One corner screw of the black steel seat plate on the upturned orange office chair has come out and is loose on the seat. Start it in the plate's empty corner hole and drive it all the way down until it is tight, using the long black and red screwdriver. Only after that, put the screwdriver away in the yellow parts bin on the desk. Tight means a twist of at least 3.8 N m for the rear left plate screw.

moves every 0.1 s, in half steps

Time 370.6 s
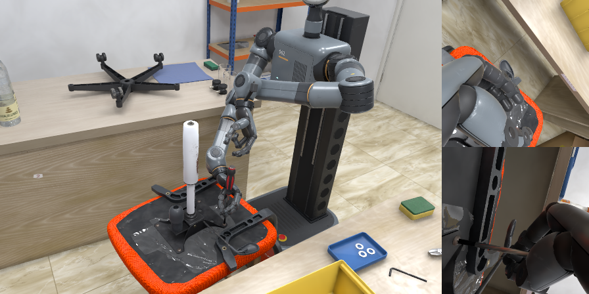C532 R511722488470550419594500466000t515539622i524549624m506550624r487551621e521671615 L513653490436539433435426520031t517478623i526429625m506429625r487460567e597603481

Ri500502500 L500506498461538504500
Ri500502500 L500506498461540504500
Ri500502500 L500508498462538502500
Ri500502500 L498508498462538502500
Ri500502500 L498510498462540502500e530504498
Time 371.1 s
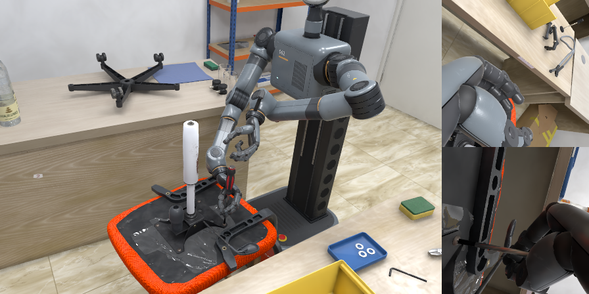C532 R511722488470550419594500466000t515539622i524549624m506550624r487551621e521671615 L512655490414516451452441565031t517478623i526429625m506429625r487460567e604605480

Ri500502500 L498510498462540502500e532500498
Ri500502500 L496508498461540504500
Ri500502500 L494510497461540504500
Ri500502500 L495510495462540502500
Ri500502500 L494512497462538502500
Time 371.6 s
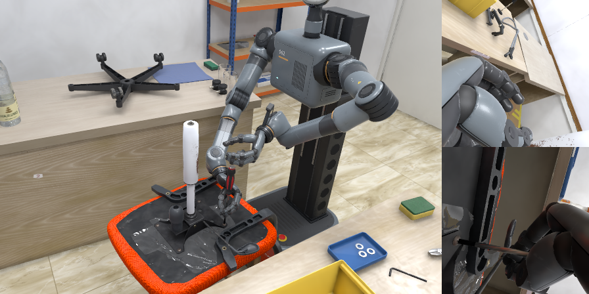C532 R511722488470550419594500466000t515539622i524549624m506550624r487551621e521672615 L510657490402502482482469593031t517477623i526429625m506429625r487460567e612606480

Ri500502500 L494510497464536502500
Ri500502500 L492510497470532502500
Ri500502500 L492510497474528501500
Ri500502500 L492510499480522500500
Ri500502500 L492512501486516500500
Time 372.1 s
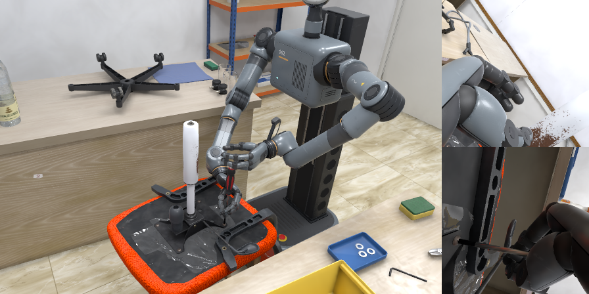C532 R511722488470550419594500466000t515539622i524549624m506550624r487551621e521671615 L509659490400500508508494600031t517477623i526429625m506429625r487460567e616606480

Ri500502500 L494510503490510501500
Ri500502500
Ri500502500
Ri500502500
Ri500502500
Ri500502500
Ri500502500
Ri500502500 L498498500
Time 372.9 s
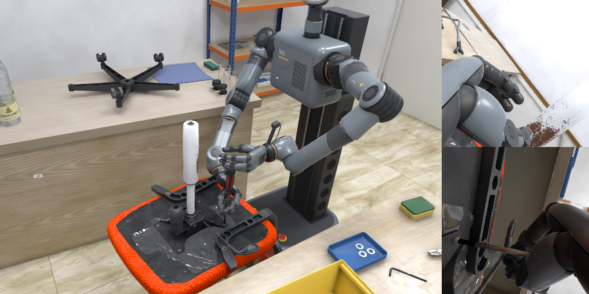C532 R511722488470550419594500466000t515539622i524549624m506550624r487551621e521671615 L508661491401500514514500599031t517477623i526429625m506429625r487460567e615607480

Ri500502500
Ri500502500 L498498500
Ri500502500
Ri500502500
Ri500502500
Ri500502500 Lt509495501i501492500m500498501
Lt535479495i503470498m500485504r500500513
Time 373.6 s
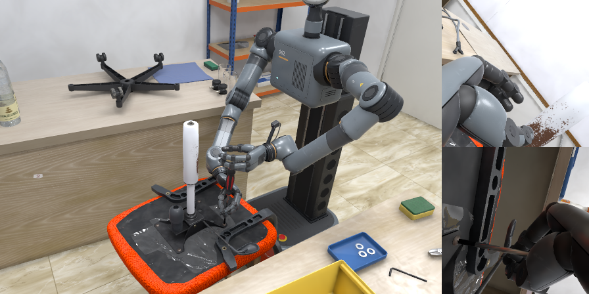C532 R511722488470550419594500466000t515539622i524549624m506550624r487551621e521671615 L507661491401500514514500599032t522475624i526425625m506428625r487460567e615607480

Lt550459481i505450489m500450499r499482542
Lt542443464i506445478m500433485r495434550
Lt508439456i504462478m500440475r492402520
Lt489456467i502481485r492419492
Lt490481486i501490491m500491493
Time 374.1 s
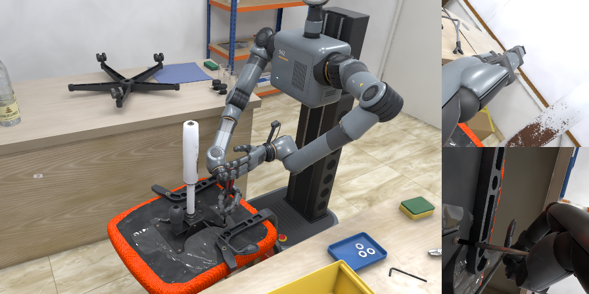C532 R511722488470550419594500466000t515539622i524549624m506550624r487551621e521671615 L507661491401500514514500599027t563401576i533363602m506352606r479366607e615607480

Lt497496497i500501500m500502502r498486488
Lt500500501i498522511m500518511r500501500
Lt502502502i495545511m500539512r502524511
Lt503504503i495548501m500549505r505549511
Lt501503502i497535493m500544493r505550500
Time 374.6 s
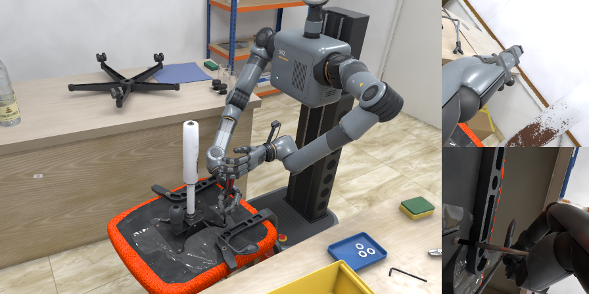C532 R511722488470550419594500466000t515539622i524549624m506550624r487551621e521671615 L507661491401500514514500599000t565403578i528409610m506398618r482396613e615607480

Lt502503501r503534495
Lt502502501
Lr500506497
L500500502r500503498
L498512520498506502500
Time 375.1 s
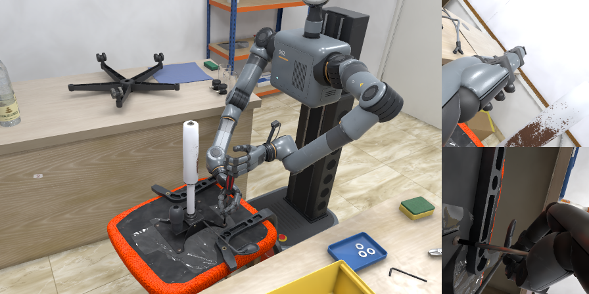C532 R511722488470550419594500466000t515539622i524549624m506550624r487551621e521671615 L507661491401500514514500599000t567405580i527419605m506415611r484421606e615607480

L495526542494512503500e468520498
L494536550489514505500e458530499
L494540548489514505500e458532499
L498546536494512503500
L497548524496510502500
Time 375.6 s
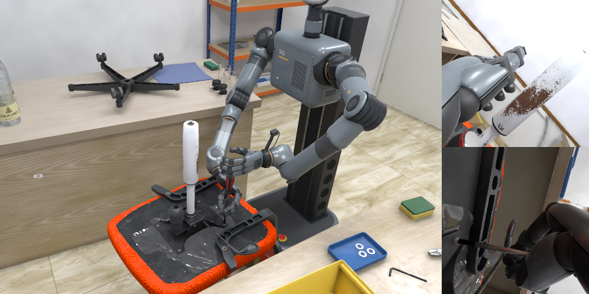C532 R511722488470550419594500466000t515539622i524549624m506550624r487551621e521671615 L506671503403498526526508596000t567405580i527419605m506415611r484421606e605614480

L500550516498510500500
L501548512500508500500
L500538514500506498500
L502528518
L501518524
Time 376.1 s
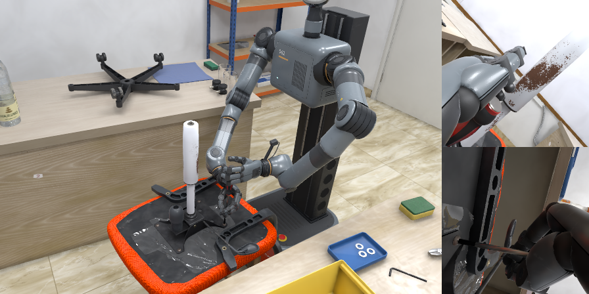C532 R511722488470550419594500466000t515539622i524549624m506550624r487551621e521671615 L506682508405499531531509595000t567405580i527419605m506415611r484421606e600621481

L501510528
L502504520
hold
L500500502
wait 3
L500498504
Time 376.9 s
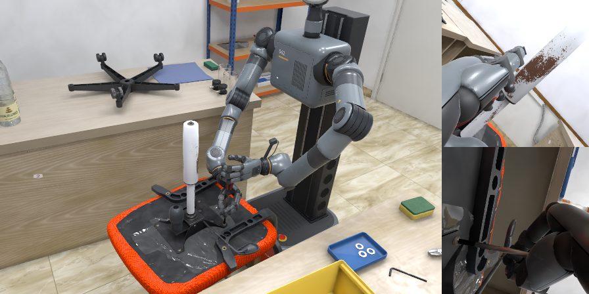C532 R511722488470550419594500466000t515539622i524549624m506550624r487551621e521671615 L506683511405499531531509595000t567405580i527419605m506415611r484421606e599624481

L499500506i499508496m500509496r501508496
Li499513493m500515493r501513492
L500500502i499512493m500514492r501513492
Li499511492m500513491r501512491
Li499509491m500511490r501510490
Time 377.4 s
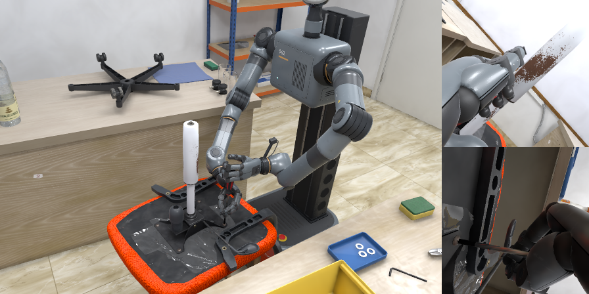C532 R511722488470550419594500466000t515539622i524549624m506550624r487551621e521671615 L506683512405499531531509595000t567405580i526433597m506431601r485436597e599624482

Ri500502500 Li499508491m500510490r500499502
Li500507490m500508489
Li500506490m500501499
Li500506490m500498502r500498501
L502500500i500506489
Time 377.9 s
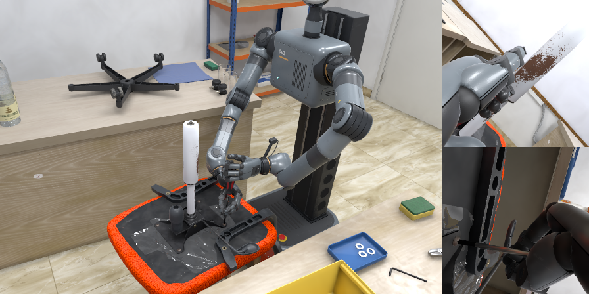C532 R511722488470550419594500465000t515539622i524549624m506550624r487551621e521672615 L506683512405499531531509595000t567405580i525445581m506440593r485435598e599624482

L502500500500500500500i500506489
Li500502497m500501499r500502498
hold
Lt498499499i500500501r500502498
Lt496498499m500501498r500502498
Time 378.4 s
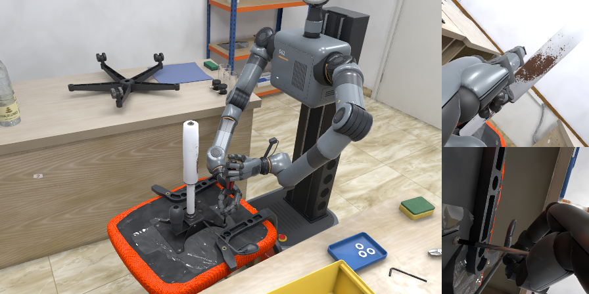C532 R511722488470550419594500465000t515539622i524549624m506550624r487551621e521671615 L506683512405499531531509595000t566405579i525449574m506439594r485436596e599624481

Lt496498499m500502498r500503498
Lt494497499r500503498
Lm500502498r500503498
Lt496498499m500502498r500503498
Ri500505501 L500500500t497499499r500502497
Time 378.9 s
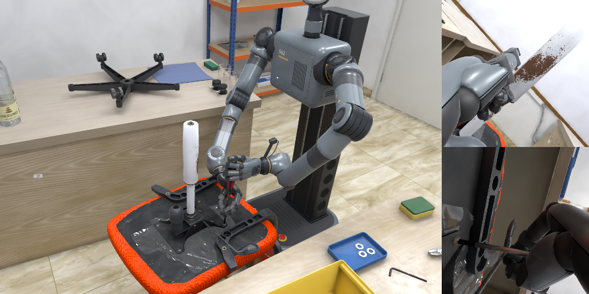C532 R511722488470550419594500465000t515539622i524549624m506550624r487551621e521672615 L506683512405499531531509595000t559401578i525450573m506441593r486440593e599624481

R498500500500500500500t500500499i500505501m500501501r500502500 L498500496502500500500i500500499m500502498r500502498
R496502500498500500500t499496500i501508501m500504501r500504500 L497498492504500498500
R496504500496500500500t499493501i501508501m500506501r500505500 L494498483506500499500t499500500i500500499m500501498e498486498
R496506502496498500500t500495501i501508500 L490496479506500499500i500500499m500501498r500501499
R496508504494498501500t501498501m500503500 L489496475508500497500i500500499m500501498r500501499
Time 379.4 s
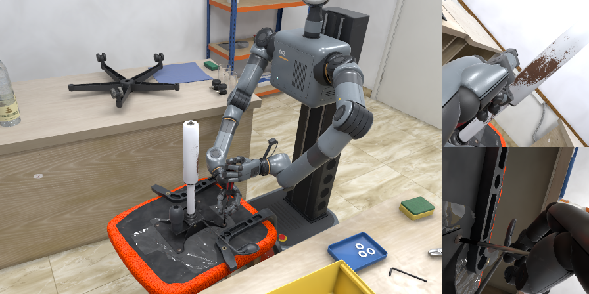C532 R511723488470547417594500466005t514534622i524554626m506555625r487556620e523672615 L505682509405498532532505595000t557401577i525450572m506443591r486442591e599622481

R496506502494500503500 L487496470510500497500i500500499
R500504500494500501500t501501501i500502500 L489498471510500497500i500500499m500501498r500501499
R500504500496500502500t501502500e500500502 L489498471508500497500i500500499
Rt501502500i500499500e494498503 L487498472508500497500i500500499m500501498r500501499
L487498472508498497500i500500499r500501499
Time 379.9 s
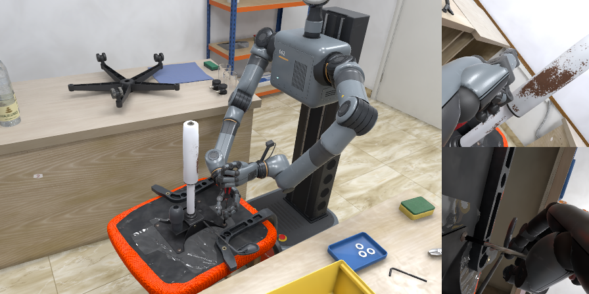C532 R510724488469543415594500466006t516535623i524558625m506556624r487556621e524673615 L502681501405498532532496595000t557401577i525450570m506444589r486443590e600618481

R500500500498500500500 L489500477508498499500i500500499r500501499
L492500481506500499500i500500499m500501498r500501499
R500500500 Li500500499r500501499
Rt501501501i500499500 Li500500499r500501499
L500500500i500500499m500501498r500501499
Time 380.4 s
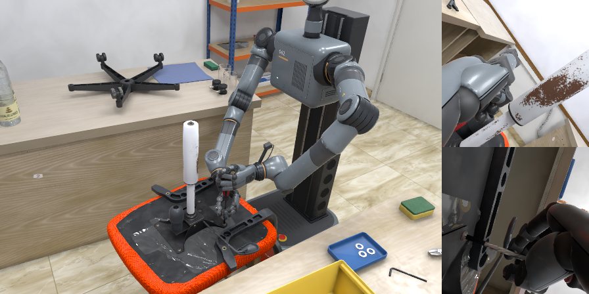C532 R510724488469542415594499466005t516536623i524557625m506556624r487556621e524673615 L500681497405498531531492595000t557401577i525450568m506446588r486445589e601617480

Li500500499r500501499
Li500500499r500501499
Li500500499m500501498r500501499
Li500500499r500501499
R500502500 L500502502i500500499r500501499
Li500500499m500501498r500501499
Li500500499r500501499
Li500500499r500501499
Li500500499m500501498r500501499
L498502498502500500500i500500499r500501499
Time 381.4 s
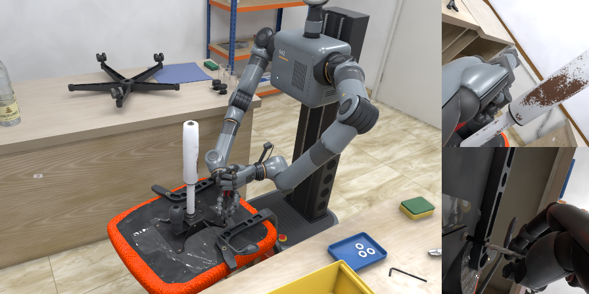C532 R510724488469542415594499466004t517537624i524556625m506556624r487556621e524673615 L500681497405499531531492595000t557401577i525450566m506448585r486447586e601617480

L493502491504498500500i500500499r500501499
L489502487504496500500i500500499m500501498r500501499
R500500500 L487502486502494500500i500500499r500501499
L491502491502496500500t501500500i500500503m500499502r500499501
Lt505502501i500497518m500492512r500492510
